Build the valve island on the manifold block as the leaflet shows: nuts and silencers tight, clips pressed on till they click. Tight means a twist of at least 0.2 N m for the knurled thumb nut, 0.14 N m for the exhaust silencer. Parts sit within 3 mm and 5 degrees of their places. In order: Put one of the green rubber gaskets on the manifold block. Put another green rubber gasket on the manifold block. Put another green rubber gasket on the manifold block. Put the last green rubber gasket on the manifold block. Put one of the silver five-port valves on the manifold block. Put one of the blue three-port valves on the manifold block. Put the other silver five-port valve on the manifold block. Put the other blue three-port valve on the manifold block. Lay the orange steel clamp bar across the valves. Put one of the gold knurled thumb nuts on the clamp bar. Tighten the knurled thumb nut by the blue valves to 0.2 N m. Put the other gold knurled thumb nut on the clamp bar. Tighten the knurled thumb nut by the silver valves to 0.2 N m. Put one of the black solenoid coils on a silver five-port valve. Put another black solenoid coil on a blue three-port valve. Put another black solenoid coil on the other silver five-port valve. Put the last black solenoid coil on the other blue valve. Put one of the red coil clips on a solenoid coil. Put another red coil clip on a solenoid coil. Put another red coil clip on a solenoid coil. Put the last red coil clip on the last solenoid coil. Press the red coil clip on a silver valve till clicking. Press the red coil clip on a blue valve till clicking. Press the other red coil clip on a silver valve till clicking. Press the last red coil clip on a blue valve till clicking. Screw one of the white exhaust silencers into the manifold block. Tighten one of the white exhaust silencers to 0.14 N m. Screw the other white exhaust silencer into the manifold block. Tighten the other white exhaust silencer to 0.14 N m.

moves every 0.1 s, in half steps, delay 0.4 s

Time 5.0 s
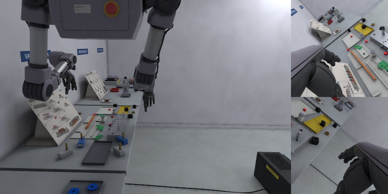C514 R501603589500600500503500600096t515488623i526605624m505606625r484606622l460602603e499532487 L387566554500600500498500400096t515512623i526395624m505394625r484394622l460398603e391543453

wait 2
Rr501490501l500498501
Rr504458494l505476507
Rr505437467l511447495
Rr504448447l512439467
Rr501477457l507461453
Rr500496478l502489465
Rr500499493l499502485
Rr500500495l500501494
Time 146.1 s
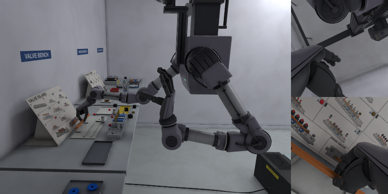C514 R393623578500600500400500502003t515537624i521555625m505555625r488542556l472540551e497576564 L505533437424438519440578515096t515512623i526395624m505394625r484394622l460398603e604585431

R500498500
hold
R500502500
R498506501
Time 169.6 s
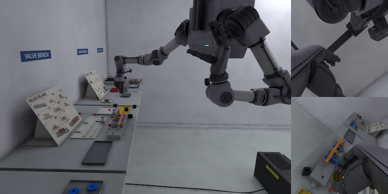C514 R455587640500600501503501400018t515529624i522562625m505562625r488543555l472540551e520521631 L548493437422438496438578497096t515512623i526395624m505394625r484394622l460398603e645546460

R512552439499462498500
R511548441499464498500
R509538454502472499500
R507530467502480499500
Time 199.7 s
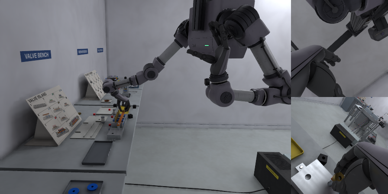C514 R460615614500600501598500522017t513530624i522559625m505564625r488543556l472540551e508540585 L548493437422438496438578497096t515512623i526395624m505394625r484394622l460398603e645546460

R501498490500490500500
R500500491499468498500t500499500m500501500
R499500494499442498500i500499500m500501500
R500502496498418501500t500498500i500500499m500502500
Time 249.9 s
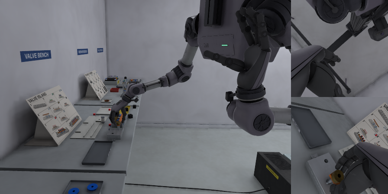C514 R459616552501600502414502449034t515522624i523571625m505571625r489540566l473538559e556541567 L546493375422438497438578497096t515512623i526395624m505394625r484394622l460398603e643546398

R496496497496396497500
R493496499497394499500
R487496498500394500500
R485496494500392500500t491497500
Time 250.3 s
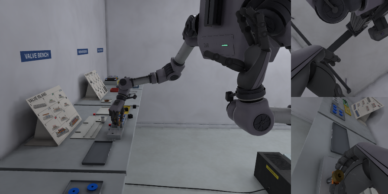C514 R459616552500600502467502406035t517522625i523571625m505571625r489540566l473538559e541538566 L546493375422438496438578497096t515512623i526395624m505394625r484394622l460398603e643546399

R483494489497394499500t487493501
R482494485497402499500t484488502
R500496491500418496500t491495501
R505500497503442496500t499500500
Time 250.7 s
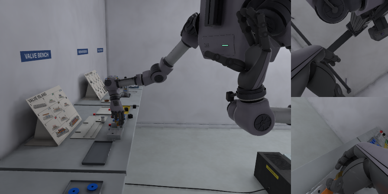C514 R461616554500600502545501411027t528529623i523571625m505571625r489540566l473538559e518538550 L547493376422438496438578497096t515512623i526395624m505394625r484394622l460398603e643546399

R501498497502472499500t502502500
R501498497502492499500t504502500
R503500501
hold
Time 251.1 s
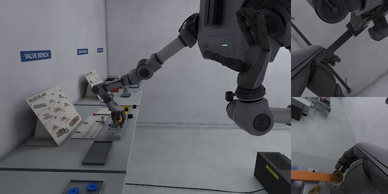C514 R458615552500600499590500457036t511520624i523571625m505571625r489540566l473538559e499531532 L546493375422438496438578497096t515512623i526395624m505394625r484394622l460398603e643546399

hold
Rt500503500i500497500m500497500
Rt500505500i500495500m500495500
Rt500505500i500495500
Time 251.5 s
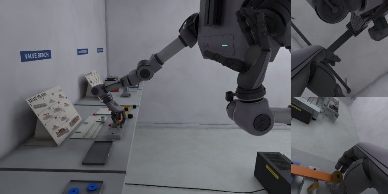C514 R458615552500600500593500464034t515522624i523571625m505571625r489540566l473538559e499532530 L546493375422438496438578497096t515512623i526395624m505394625r484394622l460398603e643546399

R500500500500502500500t500505500i500495500m500495500
R500500500500504500500t500504500i500495500m500495500
R498500501500510500500t500499500i499495500m500495500
R500500500500532500500t500499500i500499500m500495500
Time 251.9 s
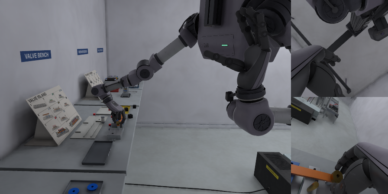C514 R458615552500600500593500464027t515526624i522568625m505568625r489540566l473538559e499532530 L546493375422438497438578497096t515512623i526395624m505394625r484394622l460398603e643546398

R500500500500558500500t500502500i500498500m500499500
R499500503500582500500t501508498i500495498m500498498r500500499
R499500503501598502500t501515496i499492497m500495497r500500497l500500497
R502500504499604503500t502517495i499490497m500492497
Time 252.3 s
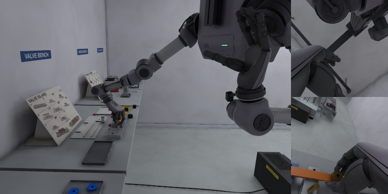C514 R458615551500600500591500457021t515527625i522565626m505563625r489540566l473538559e498531530 L546493375422438497438578497096t515512623i526395624m505394625r484394622l460398603e643546398

R502498504498606501500t502515496r500500497
R501498502496608502500r500500497l500500498
R503498501496606502500i499490497m500493497l500500498
R503498501498608501500t503515496r500500497l500500498
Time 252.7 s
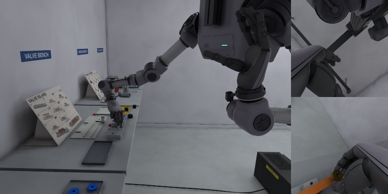C514 R458615552500600502548502412019t514529624i522564625m505562625r489540564l473538558e509536542 L546493375422438497438578497096t515512623i526395624m505394625r484394622l460398603e643546398

R503498501499604503500
R502498499499596503500r500501497l500501498
R504498498499590503500
R503498496499588503500
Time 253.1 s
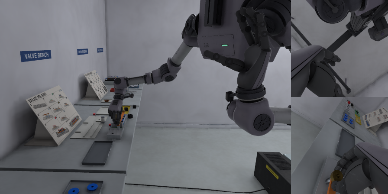C514 R458615552501600501469502405018t514530624i522564626m505562625r489540561l473538555e534539562 L546493375422438497438578497096t515512623i526395624m505394625r484394622l460398603e643546398

R501498497499588503500r500501498l500501498
R500498496499592503500
R500498496502596504500
R500498496504604503500
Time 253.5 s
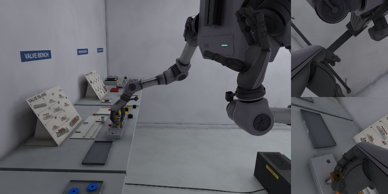C514 R458615552502600501414502449018t514530624i522564626m505562625r488541558l473539553e552538569 L546493375422438497438578497096t515512623i526395624m505394625r484394622l460398603e643546398

R498498496503606501500
R498498496501608502500
R498496496503606501500
R496496497503604501500
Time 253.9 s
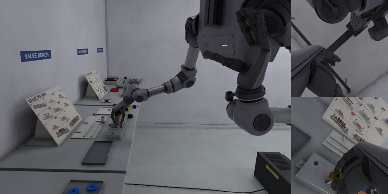C514 R459615552501600500401501517018t514530624i522564626m505562625r488542556l472540551e561548558 L546493375422438496438578497096t515512623i526395624m505394625r484394622l460398603e643546399

R496496497503608501500
R496496497502604499500
R496496497502608499500
R503498501504606498500t507515496r500501500l500501500
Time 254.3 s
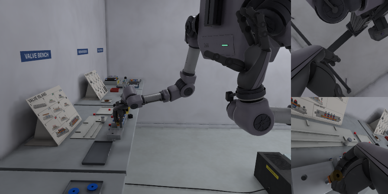C514 R459615552501600499444501583018t514530624i522564626m505561625r488542556l472540551e556557540 L546493375422438496438578497096t515512623i526395624m505394625r484394622l460398603e643546399

R497498499502606499500
R497498499499606498500
R498498501499608498500
R497496499501602497500
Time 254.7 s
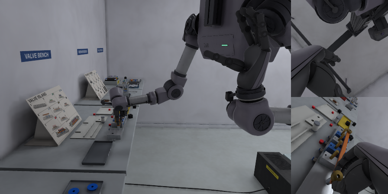C514 R459615552499600500520501598018t514529624i522563625m505562625r488542556l472540551e538558526 L546493375422438496438578497096t515512623i526395624m505394625r484394622l460398603e643546399

R498496501501582497500
R498496501500558500500
R498496501500532500500
Rt502515495
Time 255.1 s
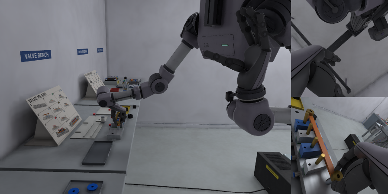C514 R458615552500600500584500554018t515529625i522563625m505562625r488543556l472541551e517549523 L546493375422438497438578497096t515512623i526395624m505394625r484394622l460398603e643546398

Rm500495498
Rt501511497i499493498m500497499
hold
Rm500496498
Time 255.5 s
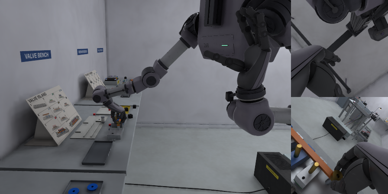C514 R458615551500600500598500521018t516529625i522564626m505561625r488543556l472541551e506541524 L546493375422438497438578497096t515512623i526395624m505394625r484394622l460398603e643546398

R498494501t501511497
hold
R497494504
Rt501513496i499492497m500495498
Rt501515496i499491498
Rt501514496
Rt501506498i500496499m500498499
Rt500499500i500500499m500500499
R498496501500498500500i500501500m500501500
R498496501500494500500t500499500i500501500
R500498500500476500500t501499500i500501500m500501500
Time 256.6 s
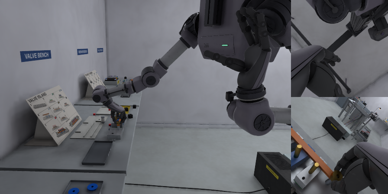C514 R458615551501600500598499521018t515529624i522564626m505562625r488543556l472541551e506540524 L546493375422438497438578497096t515512623i526395624m505394625r484394622l460398603e643546398

R500500500500450500500t501498500i500501500m500501500
R500502500500426500500t500495500i501505499m500506499r500499502l500499501
R500502500500406500500t500495500i501506499m500508499r500499505l500499504
R500502500500396500500t499496500i500504500m500508499r500497507l500499504
